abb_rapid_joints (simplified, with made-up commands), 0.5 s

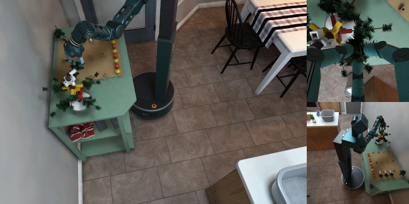R joints -77 76 56 -35 -97 -153, 300 572 1184, 15 -3 -99, -84 -54 -11, 18, tips 0 -16 151, 16 9 150, -15 9 151. Torso joints 664. Base. Camera -280 1257 2048, 10 -52 -85, -97 -23 2
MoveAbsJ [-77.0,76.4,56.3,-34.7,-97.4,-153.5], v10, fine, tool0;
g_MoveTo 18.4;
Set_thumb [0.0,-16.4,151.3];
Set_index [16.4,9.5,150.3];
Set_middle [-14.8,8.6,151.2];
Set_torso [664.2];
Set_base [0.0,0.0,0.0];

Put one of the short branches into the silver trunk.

MoveAbsJ [-77.0,73.2,60.4,-34.8,-97.2,-153.4], v40, fine, tool0;
g_MoveTo 3.4;
Set_thumb [0.0,-3.7,144.6];
Set_index [7.8,1.4,145.4];
Set_middle [-4.7,-4.5,144.2];
